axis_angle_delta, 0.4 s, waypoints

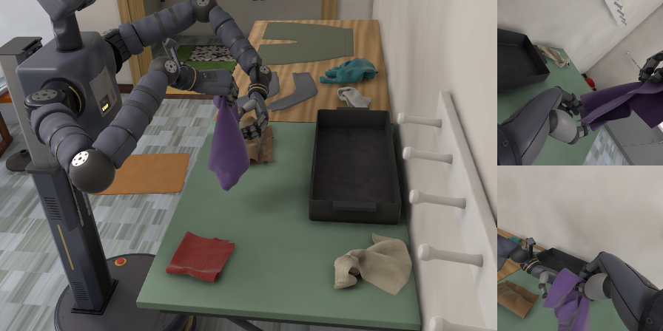R 506 -62 382, 13 54 -83, 95 17 26, 0, tips 15 43 124, 22 53 126, 2 49 126, -13 47 121, -27 49 109. L 518 12 239, -62 -73 -30, -78 56 27, 23, tips 15 -29 123, 21 -66 125, 4 -69 125, -13 -68 122, -27 -70 109. Base. Camera 801 -1345 1019, -16 82 -55, 99 15 -6

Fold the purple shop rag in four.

right position: 0.0 0.0 0.0; thumb: 0.6 3.8 -2.2; index: -0.3 -2.4 -1.1; middle: 0.4 -1.3 -0.7; ring: 0.0 0.0 0.0; little: 0.0 0.0 0.0
left position: -0.7 -0.8 -0.3; gripper: 1.8; thumb: 0.0 -0.5 -0.1; index: 0.0 0.2 0.0; middle: 0.0 0.4 -0.1; ring: 0.0 0.1 0.0; little: 0.0 0.1 0.0
base: 0.0 0.0 0.0
